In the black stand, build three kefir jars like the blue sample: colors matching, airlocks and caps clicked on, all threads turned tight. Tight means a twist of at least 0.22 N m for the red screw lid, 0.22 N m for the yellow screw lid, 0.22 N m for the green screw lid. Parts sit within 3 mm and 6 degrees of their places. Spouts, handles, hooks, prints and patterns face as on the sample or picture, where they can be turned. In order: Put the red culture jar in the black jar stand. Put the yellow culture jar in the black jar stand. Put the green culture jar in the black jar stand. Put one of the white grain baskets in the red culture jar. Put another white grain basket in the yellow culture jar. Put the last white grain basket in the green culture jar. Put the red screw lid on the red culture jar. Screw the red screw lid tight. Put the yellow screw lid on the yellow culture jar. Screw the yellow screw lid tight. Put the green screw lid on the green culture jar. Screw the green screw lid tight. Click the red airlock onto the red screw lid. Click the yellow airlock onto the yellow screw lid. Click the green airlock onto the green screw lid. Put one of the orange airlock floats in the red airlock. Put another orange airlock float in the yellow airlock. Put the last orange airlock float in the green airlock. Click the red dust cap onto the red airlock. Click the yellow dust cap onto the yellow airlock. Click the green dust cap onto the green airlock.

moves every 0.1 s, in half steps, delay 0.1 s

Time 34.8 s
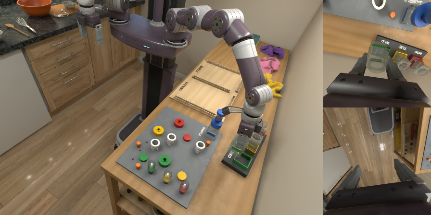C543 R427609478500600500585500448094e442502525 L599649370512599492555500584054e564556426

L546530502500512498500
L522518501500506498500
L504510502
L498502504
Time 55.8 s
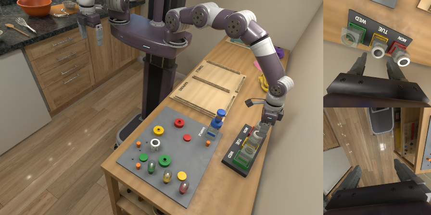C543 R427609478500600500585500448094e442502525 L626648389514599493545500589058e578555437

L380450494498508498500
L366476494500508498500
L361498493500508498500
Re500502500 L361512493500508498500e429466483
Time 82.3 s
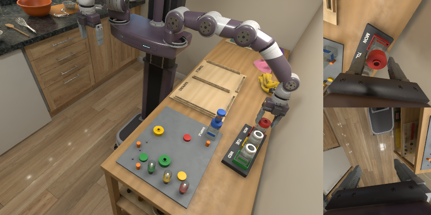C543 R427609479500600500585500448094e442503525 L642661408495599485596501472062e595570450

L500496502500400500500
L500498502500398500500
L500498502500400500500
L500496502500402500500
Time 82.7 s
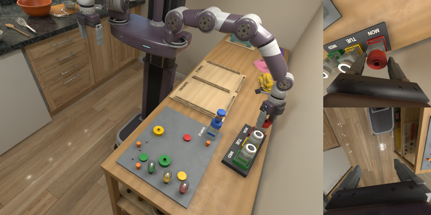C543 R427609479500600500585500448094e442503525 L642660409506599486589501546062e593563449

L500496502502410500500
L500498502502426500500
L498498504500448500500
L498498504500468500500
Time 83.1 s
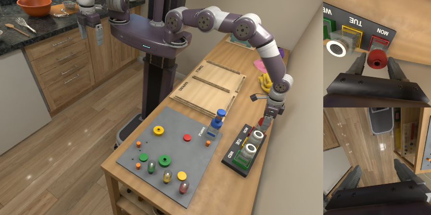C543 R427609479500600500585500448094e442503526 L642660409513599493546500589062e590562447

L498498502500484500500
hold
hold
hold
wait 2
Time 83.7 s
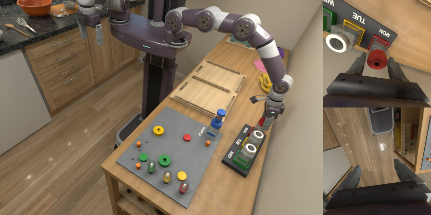C543 R427609479500600500585500448094e442503525 L642660409514599494536500593062e590562446

hold
L496496500500500500484
hold
L498498502
hold
L498498502500504500500
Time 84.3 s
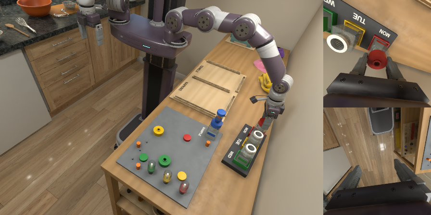C543 R427609479500600500585500448094e442503525 L642660409514599495536500593052e590562446

L498498502500516500494
L498498502500532500500
L498498500500554500500
L498498500500574498500
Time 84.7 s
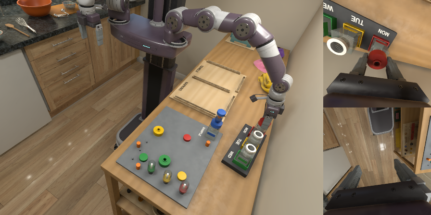C543 R427609479500600500585500448094e442503525 L642660409513599492548500588052e590562447

L496498500500582498500
L496498500500584498500
L496498500500584500500
L498498500500582500500
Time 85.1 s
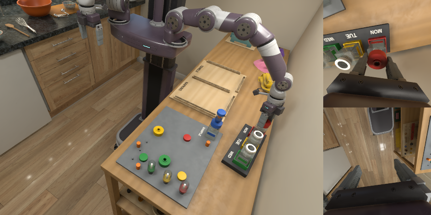C543 R427609479500600500585500448094e442503525 L642660408507599486589500545052e592563449

L498498500498578498500
L496498500498568498500
L496498502498550498500
L498498502498530500500
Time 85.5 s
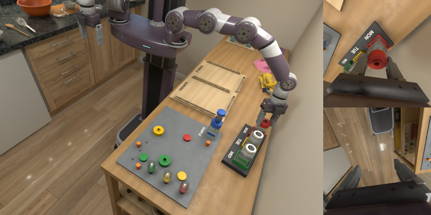C543 R427609479500600500585500448094e442503526 L641660408497599485599501489052e594567450

L498498500500512500500
hold
hold
L498498502498500500510
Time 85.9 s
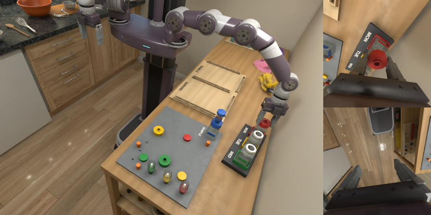C543 R427609479500600500585500448094e442503525 L641660408496599485597501476052e594568450

hold
hold
hold
hold
L498498500500492500500
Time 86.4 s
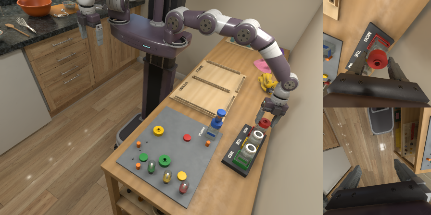C543 R427609479500600500585500448094e442503525 L641661408495599485597501476062e594568450

L500498500500478500500
L500496502500454500500
L500496502502432500500
L500496502502418500500
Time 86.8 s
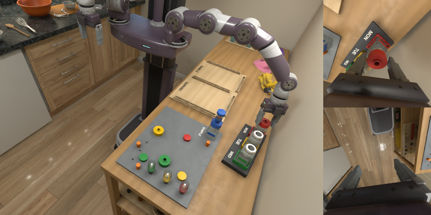C543 R427609479500600500585500448094e442503525 L642661408498599484600501494062e594567450

L498498502500414498500
L498498502500414498500
L500498502500414500500
L500498502500420500500
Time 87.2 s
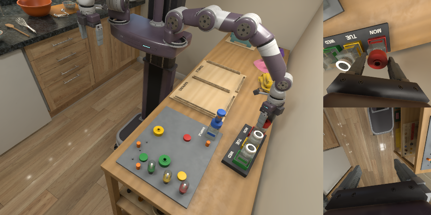C543 R427609479500600500585500448094e442503525 L642660408509599487584500555062e591562448

L500498502500430500500
L498498502500446500500
L498496504500464500500
L498496502500480500500
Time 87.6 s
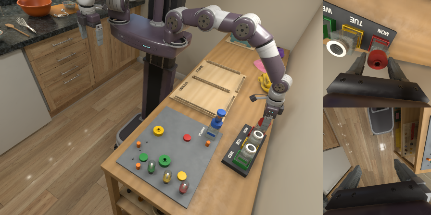C543 R427609479500600500585500448094e442503526 L642661408514599493544500590062e590562446

hold
hold
L500498502500502500484
hold
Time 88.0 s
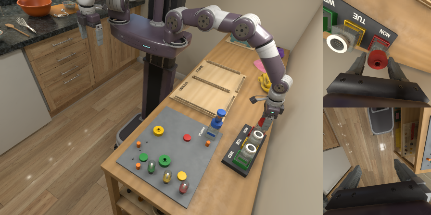C543 R427609479500600500585500448094e442503525 L642660409514599494536500593062e589562446

L498498502
hold
hold
L498498502500508500500
L498498500500522500500
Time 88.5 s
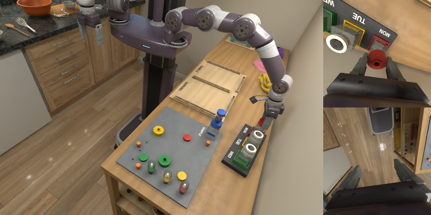C543 R427609479500600500585500448094e442503525 L642660409514599494537500593052e590562446

L498498500500546500500
L496498500500572500500
L496498500500586500500
L496498500500590500500
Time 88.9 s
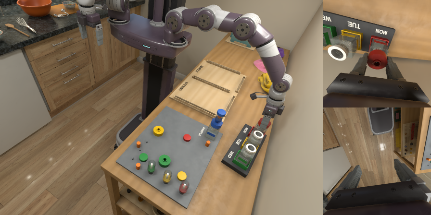C543 R427609479500600500585500448094e442503525 L642660408511599490566500575052e591562447

L496498500500586500500
L496498500498582498500
L496498500498574498500
L498498500500564498500
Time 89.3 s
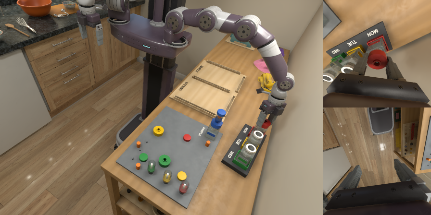C543 R427609479500600500585500448094e442503526 L642661408502599485598501519052e593565450

L496498500500554500500
L496498502500544500500
L496498504500532500500
L496498502500522500500
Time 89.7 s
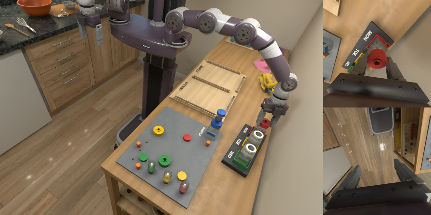C543 R427609479500600500585500448094e442503526 L642661408497599485598500480052e594568450

L496498502500514500500
hold
hold
L496498500500502502517
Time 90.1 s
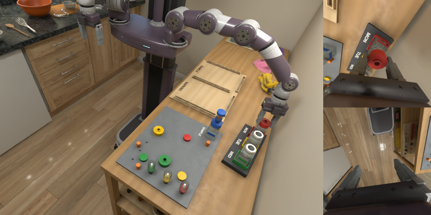C543 R427609479500600500585500448094e442503525 L642661408495599485595500470051e594569450

hold
hold
hold
L498494502
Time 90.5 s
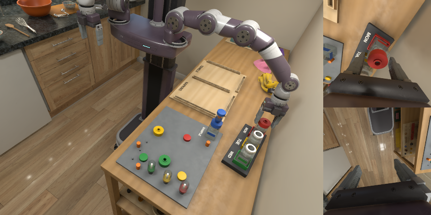C543 R427609479500600500585500448094e442503526 L641661408495599485595501470068e594570450

L500480502
L496458502
L486428503
L470402501500498500500
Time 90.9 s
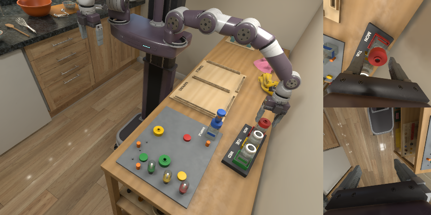C543 R427609479500600500585500448094e442503525 L641657408494599485595501469068e594566450

L440396501500496500500
L410406500500496500500
L388426499500496500500
L374448498500496502500
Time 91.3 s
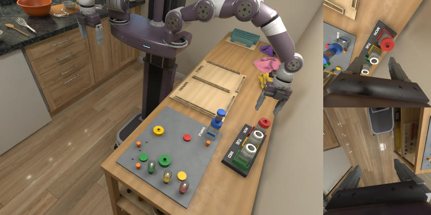C543 R427609479500600500585500448094e442503525 L629636408496599485596499472068e585542452

L366468498502496502500
L362484501502494502500
Re500502500 L364498501e434450495
L362508499500496504500
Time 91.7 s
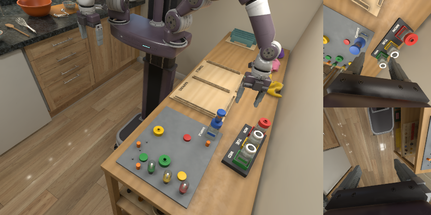C543 R427609479500600500585500448094e442503525 L601628408497599485597499476068e567525453

L364518499500494504500
L366526500500494502500
L366534500500496502500
L368540500500496502500
